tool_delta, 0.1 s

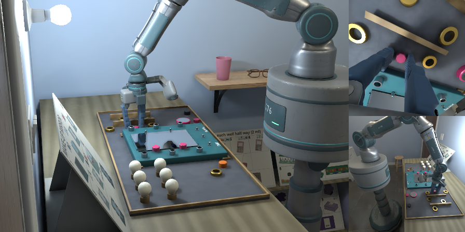R -122 643 1682, 4 100 2, 93 -5 38, 32. Base. Camera 663, 0 34 94, 100 -1 0

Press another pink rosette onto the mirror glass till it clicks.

R500500501500500500482 B500500500
